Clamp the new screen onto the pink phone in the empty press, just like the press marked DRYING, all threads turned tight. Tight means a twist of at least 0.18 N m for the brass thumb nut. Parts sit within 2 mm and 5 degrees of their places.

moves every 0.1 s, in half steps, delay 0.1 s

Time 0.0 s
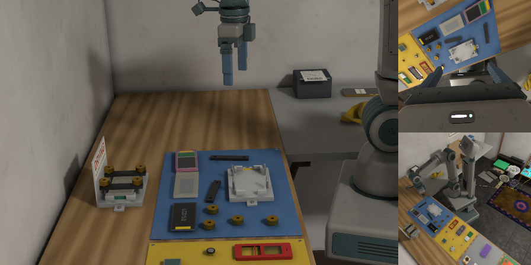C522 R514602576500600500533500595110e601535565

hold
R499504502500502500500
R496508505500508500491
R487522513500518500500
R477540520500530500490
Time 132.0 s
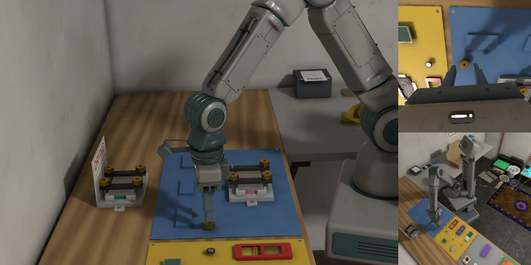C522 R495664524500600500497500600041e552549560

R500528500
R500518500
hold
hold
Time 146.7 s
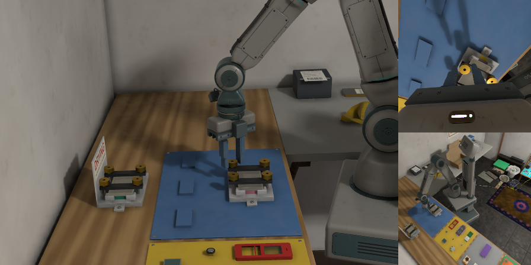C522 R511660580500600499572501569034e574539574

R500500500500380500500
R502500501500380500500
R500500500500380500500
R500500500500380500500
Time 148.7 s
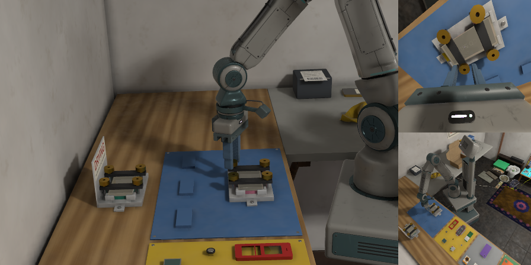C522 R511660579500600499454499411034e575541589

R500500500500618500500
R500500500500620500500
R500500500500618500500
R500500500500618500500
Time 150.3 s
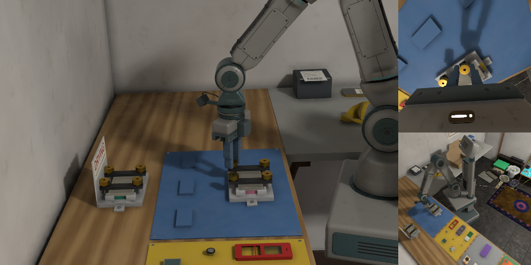C522 R511660579500600500563500578025e574539574

R500498500498618499500
R500498500498620499500
R500498500500620500500
R500498500500620500500
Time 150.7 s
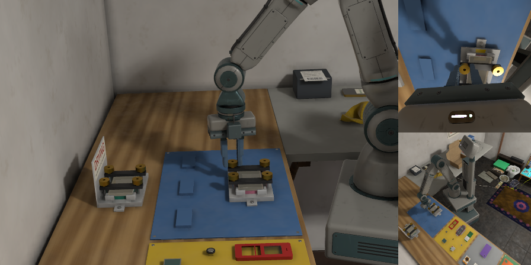C522 R511660579500600499600500502025e573539571

R500498500500620500500
R500498500500618500500
R500498500500618500500
R500498500500612500510
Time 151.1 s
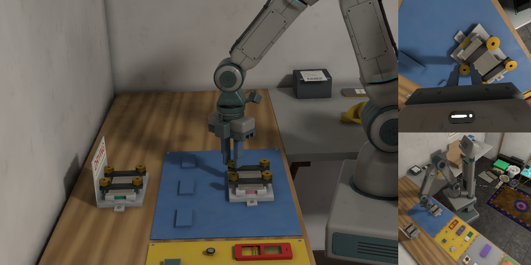C522 R511660579500600499558500418025e573539568

R500498500500576500509
hold
R501500498500464500500
R500500500500410500500
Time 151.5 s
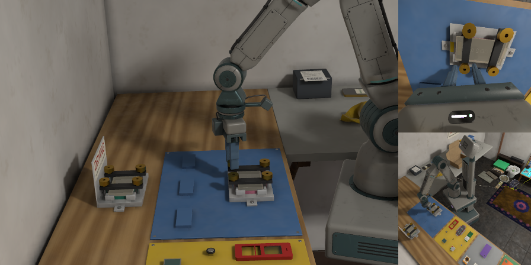C522 R511660579500600500519500402034e573539567

R500500500500384500500
R500500500500380500500
R500500500500380500500
R500500500500380500500
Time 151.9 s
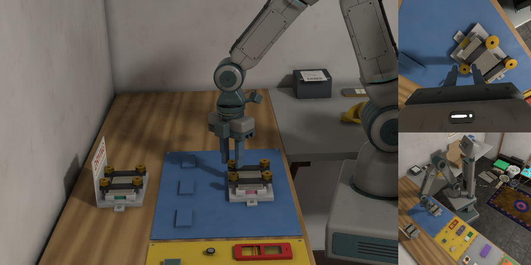C522 R511660579500600499579500439034e573539569

R500500500500380500500e504500518
R500500500500380500500
R502500501500380500500
R500500500500378500500
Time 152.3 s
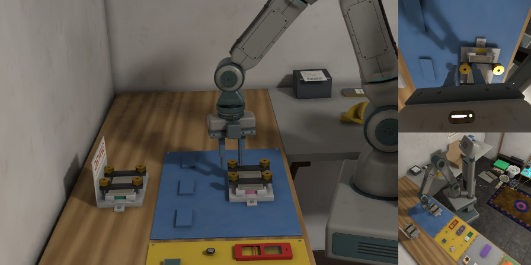C522 R511660579500600499598500521034e573539572

R500500500500378500500
R500500500500380500500
R500500500500380500500
R502500501500380500500
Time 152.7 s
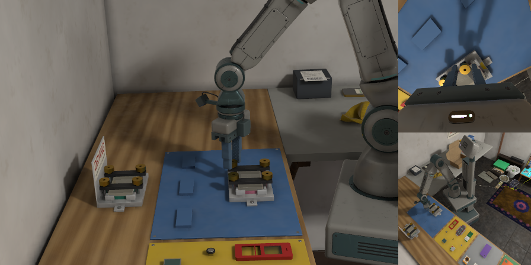C522 R511660579500600499536501593034e574539575

R500500500500380500500
R500500500500380500500
R500500500502380501500
R500500500500380500500
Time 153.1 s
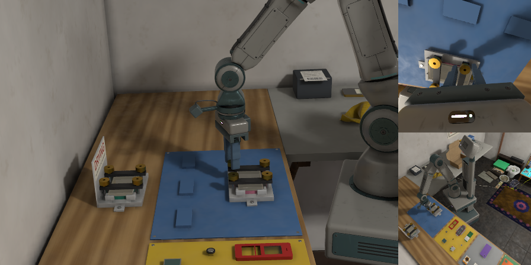C522 R511660579500600499451501587034e574540578

R500500500500380500500
R499500502500380500500e504502524
R502500501500380500500
R500500500500380500500
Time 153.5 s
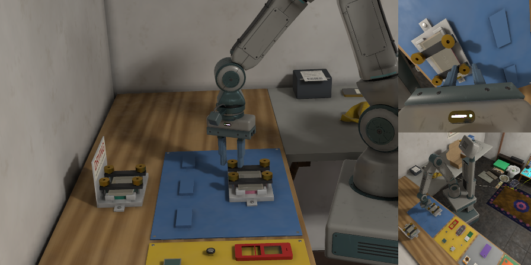C522 R511660579500600499402500518034e575540582

R498500499500380500500
R500500500500380500500
R502500501499380502500
R502500501499388502500
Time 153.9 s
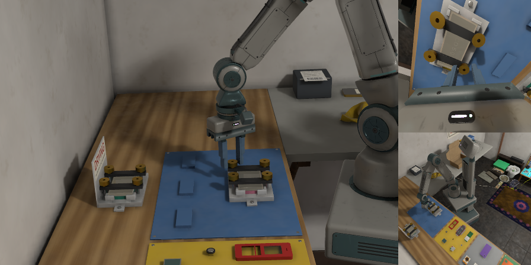C522 R511660579500600500417500445034e575541586

R500500500500430500500
R500500500500474500500
R498500499500496500500
R500500500
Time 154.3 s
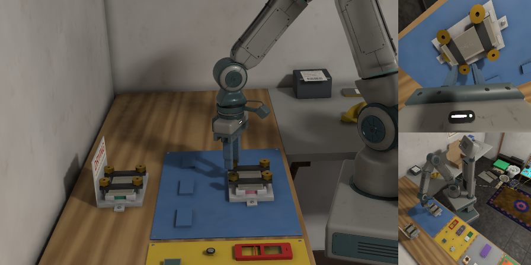C522 R511660579500600499457499410034e575542589

R500500500500508500482
R500500500500548500500
R500500500500592500500
R500500500500614500500
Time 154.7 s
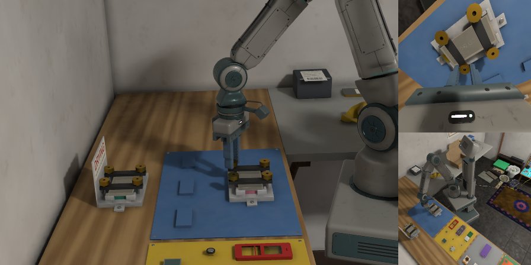C522 R511660579500600499445499416025e575541588

R500500500500620500500
R500500500500620500500
R500500500500618500500
R498500499500618500500
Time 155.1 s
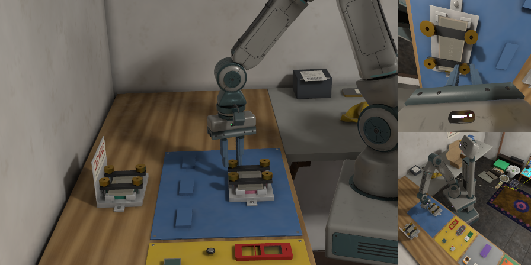C522 R511660580500600499400500497025e575540582

R498500499500620500500
R498500499500620500500
R498500499500620500500
R498500499500618500500
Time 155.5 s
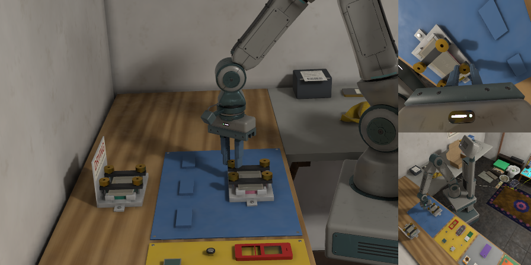C522 R511660580500600500433500575025e574540578

R498500499499618502500
R498500499499618502500
R498500499500620500500
R498500499498620499500
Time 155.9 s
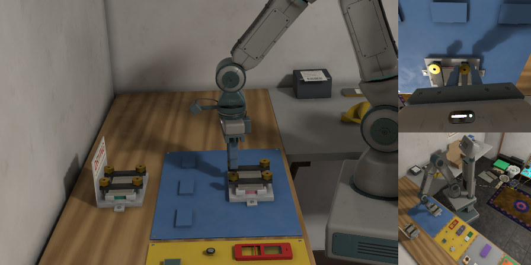C522 R511660579500600500513500599025e574539575

R498500499497620500500
R498500499499618502500
R500500500500618500500
R500500500500620500500
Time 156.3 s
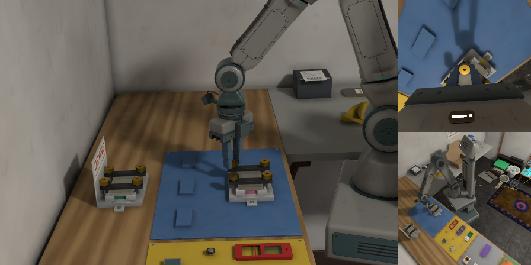C522 R511660579500600500584500554025e573539572

R500500500500620500500
R500500500500620500500
R500498500500618500500
R500498500500618500500
